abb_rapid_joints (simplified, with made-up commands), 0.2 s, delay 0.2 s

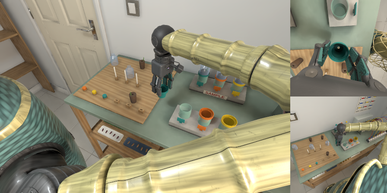R joints 121 48 68 124 108 81 -8, 592 -152 146, 0 0 -100, -98 21 0, 57. Torso joints 560. Camera 120 -429 627, 56 45 -70, 59 -81 -5
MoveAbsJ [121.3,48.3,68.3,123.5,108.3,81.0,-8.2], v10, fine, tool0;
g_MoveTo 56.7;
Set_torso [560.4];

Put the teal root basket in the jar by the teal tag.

MoveAbsJ [122.6,58.2,66.3,123.2,106.2,85.3,-16.8], v300, fine, tool0;
g_MoveTo 52.5;
